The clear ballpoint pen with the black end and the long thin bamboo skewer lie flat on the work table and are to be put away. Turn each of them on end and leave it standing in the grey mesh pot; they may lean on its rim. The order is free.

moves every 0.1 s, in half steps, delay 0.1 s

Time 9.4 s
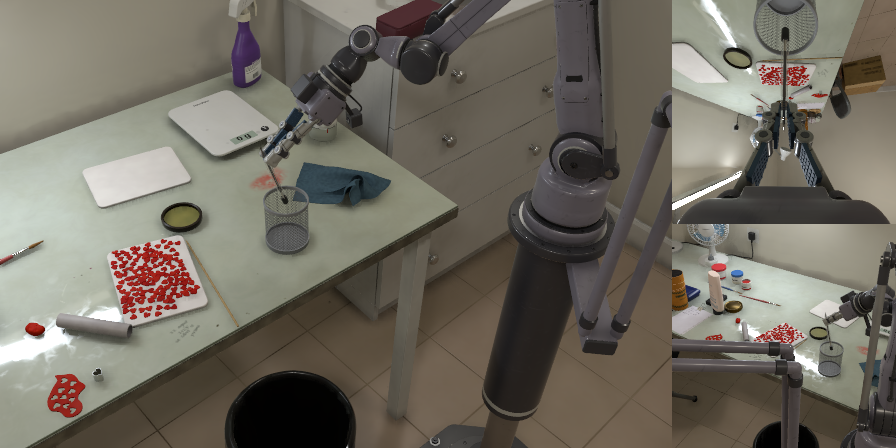C542 R481687500435571471541500409008

R513560506
R510550505
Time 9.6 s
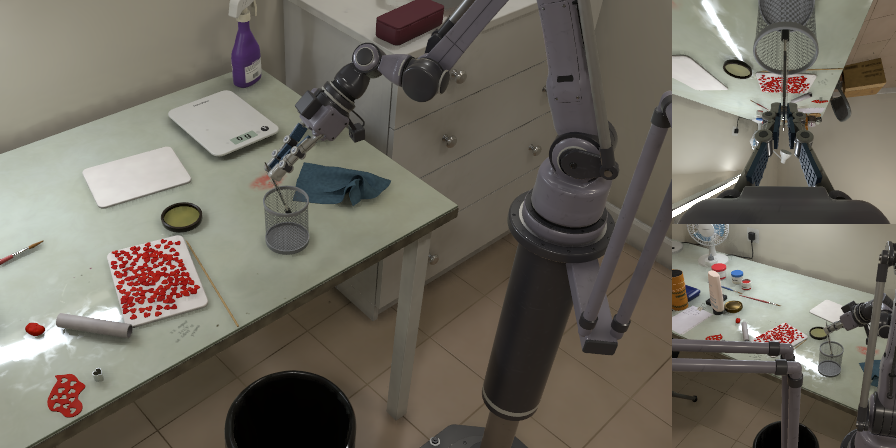C542 R483694500435571471541500409008

R508540504
R505530503
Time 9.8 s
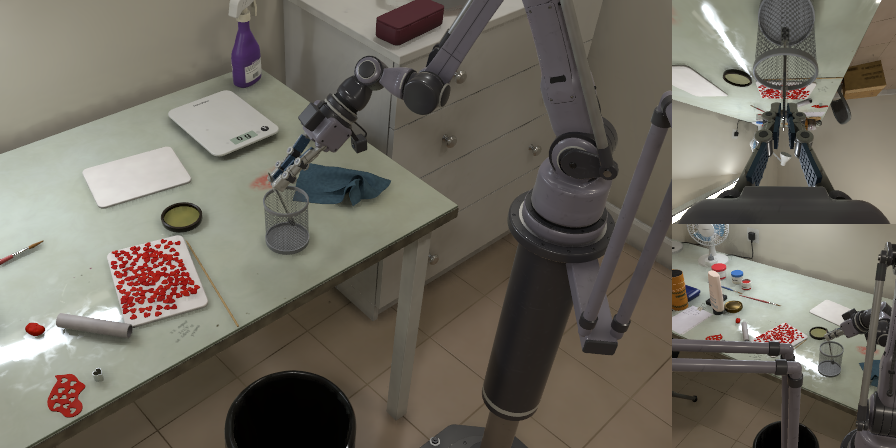C542 R484699501435571471541500409008

R504522501
R503512501
